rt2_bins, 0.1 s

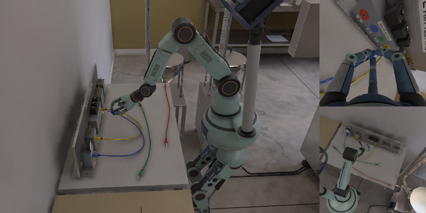R 574 -32 939, 73 -17 -66, 14 -91 39, 14, tips 0 -11 149, 13 8 147, -15 9 149. Base. Camera 437 1266 1856, -7 -82 -57, -100 7 2

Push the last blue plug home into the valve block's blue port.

0 134 134 122 129 129 140 254 128 128 128 128 128 128 128 128 128 128 128 128
